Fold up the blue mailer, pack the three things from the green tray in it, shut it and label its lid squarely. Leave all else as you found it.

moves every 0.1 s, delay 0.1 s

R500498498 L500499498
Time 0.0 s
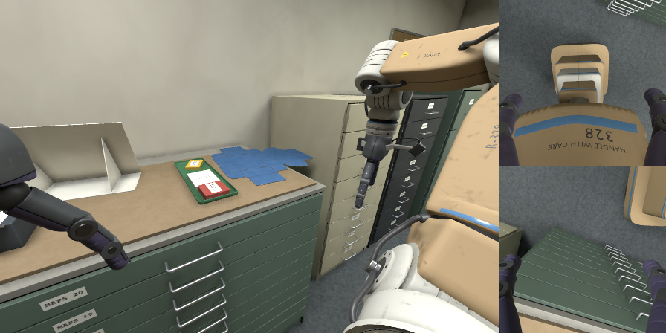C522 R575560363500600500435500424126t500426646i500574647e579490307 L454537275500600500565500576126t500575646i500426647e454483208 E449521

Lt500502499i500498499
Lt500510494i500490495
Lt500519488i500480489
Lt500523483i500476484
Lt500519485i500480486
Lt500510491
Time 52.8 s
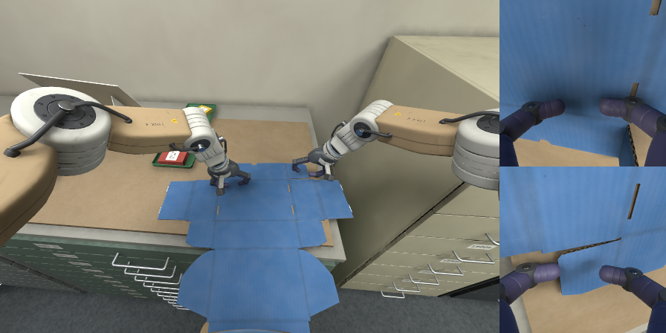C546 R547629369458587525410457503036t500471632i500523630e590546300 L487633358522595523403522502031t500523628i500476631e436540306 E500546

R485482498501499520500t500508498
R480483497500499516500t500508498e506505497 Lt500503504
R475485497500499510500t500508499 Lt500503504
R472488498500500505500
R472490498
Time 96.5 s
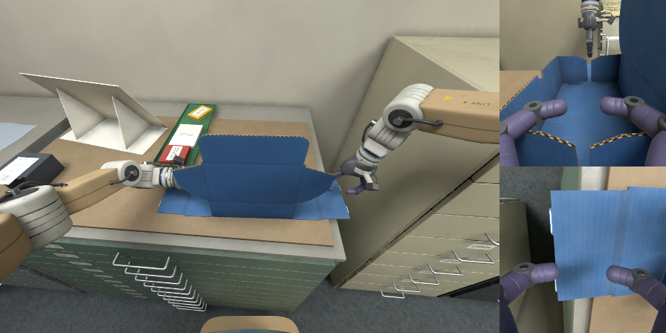C546 R570626344481598501402481507045t500469630i500531631e602535296 L481613350600507501501500400030t500524630i500477630e406574295 E500546

hold
R498498499
hold
hold
R498498499
hold
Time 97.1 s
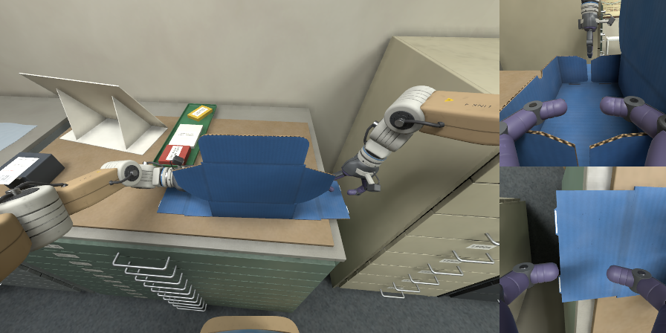C546 R570626344481598501402481507046t500469630i500531631e602535296 L481613350600507501501500400030t500524630i500477630e406574295 E500546

hold
R499498499
hold
R501503501500500501500
R504513504500499503500
R505521505500498504500
R503522502501499504500
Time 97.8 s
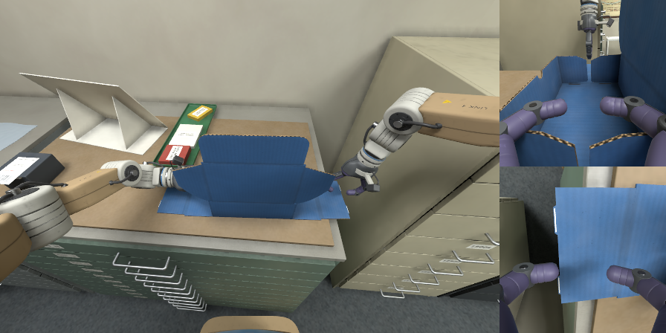C546 R571629345478598501403478507046t500469630i500531631e601538296 L481613350600507501501500400030t500524630i500477630e406574295 E500546

R498518500501500504500
R492508499
R489500499500500501500
R489495499500500502500
R489489499501500506500
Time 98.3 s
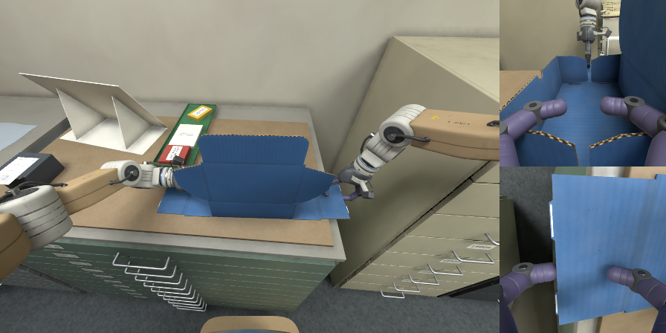C546 R568635345473596501404473506046t500468630i500531631e600542296 L481613350600507501501501400030t500524630i500477630e406574295 E500546

R493481499501500511500
R496474499501500515500
R493469500501500518500
R489466500501500520500
R485465500502501520500
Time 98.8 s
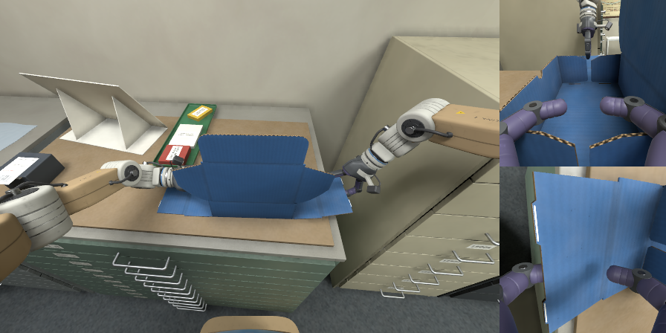C546 R564623346452587504413452505046t500468630i500531631e609540291 L481613350600507501501501400030t500524630i500477630e406574295 E500546

R482466501502501520500
R478468502502501520500
R480474501502501517500e509504494
R488486500501501509500t500501499
hold
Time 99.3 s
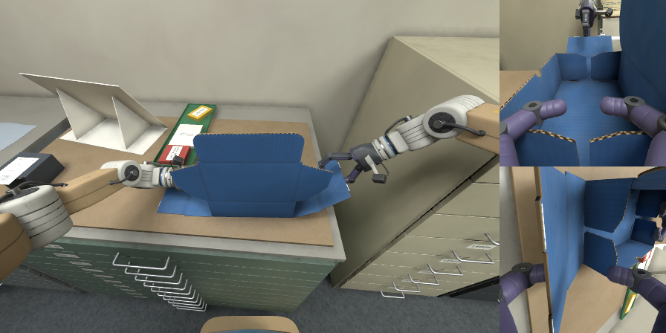C546 R555609347428569508431428504047t500468630i500531631e615542287 L481613350600507501501500400031t500525630i500477630e406574295 E500546

Rt500502499
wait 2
Rt500501500
hold
R498500499
hold
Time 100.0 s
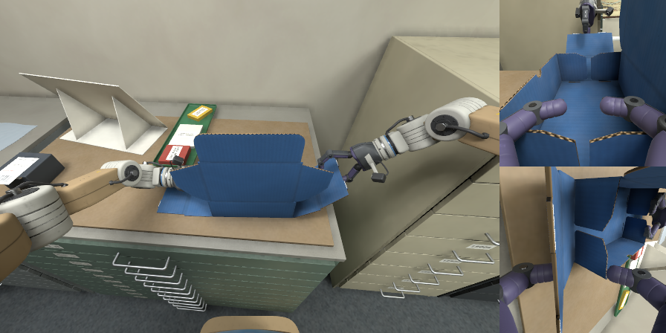C546 R554608347426567508433426504046t500469629i500531631e615542286 L481613350600507501501500400031t500525630i500477630e406574295 E500546

Rt500501501
hold
R498498499500500501500
R492490499501501506500
R483481501502501513500
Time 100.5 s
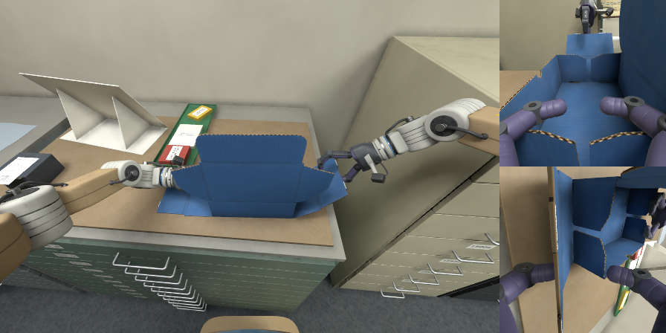C546 R553608347425566508434425504045t500469630i500531631e615542286 L481613350600507501501500400031t500525630i500477630e406574295 E500546

R477476502502501518500
R475477502502502519500t500500501
R474480502502502520500
R473483502502502520500
R474487501502502520500
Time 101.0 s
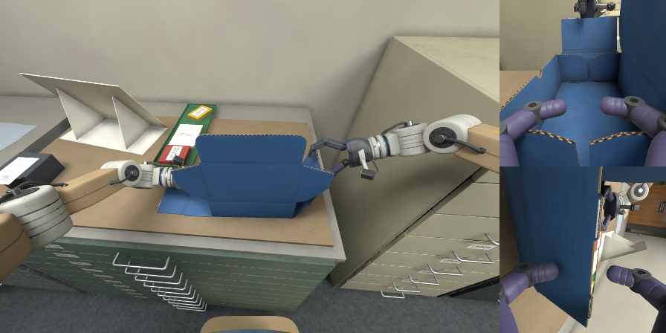C546 R540595349407536513464407502046t500468631i500531631e617552283 L481613350600507501501500400031t500525630i500477630e406574295 E500546

R477491500501503520500
R483497499501503519500
R489502500501502517500
R494512499501501512500t500499500
R496522499
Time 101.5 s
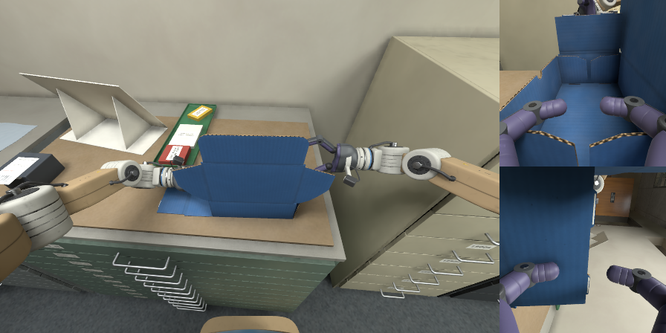C546 R532595350402506517494400501045t500469631i500531631e613567281 L481613350600507501501500400031t500525630i500477630e406574295 E500546

R499528499500501499500
R501529499500500495500
R500526498500499489500
R497519499499499484500t500498501
R495512499499499482500
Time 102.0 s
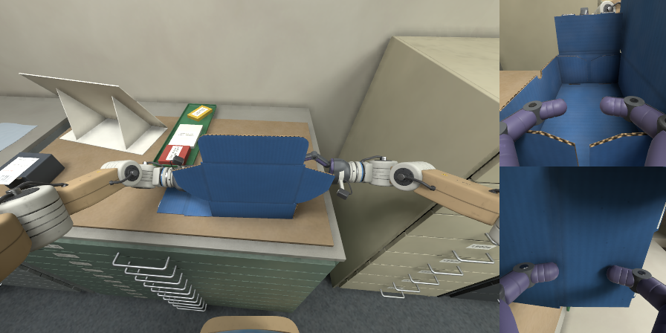C546 R533608350403516516484401501046t500468631i500531630e609569283 L481613350600507501501500400031t500525630i500477630e406574295 E500546

R495506499499498484500
R495504499498497485500i500498500
R495503500498497485500t500503499i500494499
R494503500498497483500t500506498i500491498
R494504499498497481500i500491498
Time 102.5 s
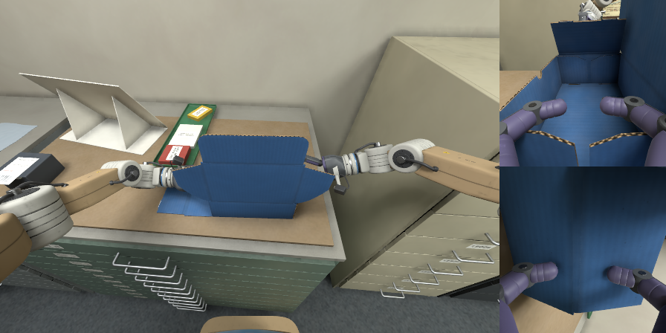C546 R531612350411544511456410503042t500470631i500528629e608558289 L481613350600507501501500400031t500525630i500477630e406574295 E500546

R494505499497498480500t500499499i500503502
R494505499497498481500i500506503
R494505499498498480500t500496500i500507504
R493504499498498480500t500499500i500506504e475475516
R494506499498498481500
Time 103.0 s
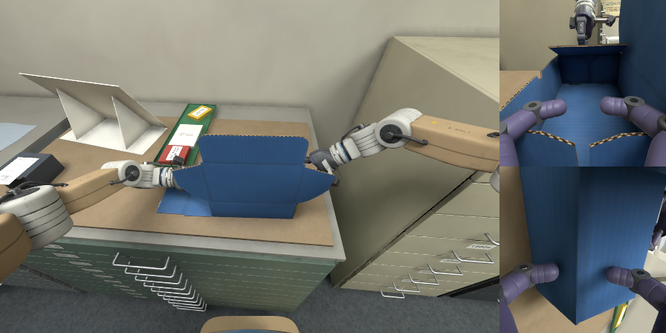C546 R529616350430571505429430504046t500469630i500531630e600546296 L481613350600507501501500400031t500525630i500477630e406574295 E500546

R496507499499499482500
R497508499499500483500
R497509499499500483500t500503500i500502501
R497512499499500483500t500505499i500495499
R499516499500500482500t500505499i500492498
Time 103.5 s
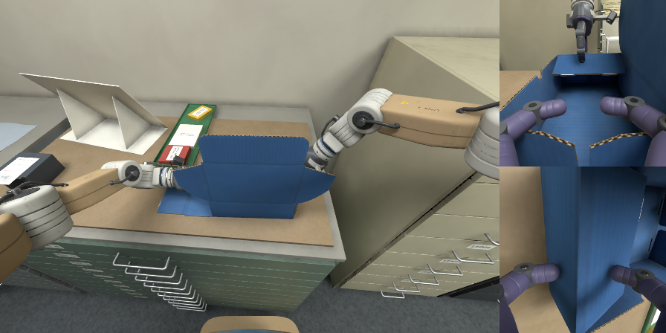C546 R529621350454589502411454505046t500471629i500534632e587540302 L481613350600507501501500400031t500525630i500477630e407574295 E500546

R501518499500500481500
R501519499499500480500t500502500
R500516499499501481500t500502500i500495499
R500511498500500484500t500502500i500495499
R501508498500500485500t500503500i500495499
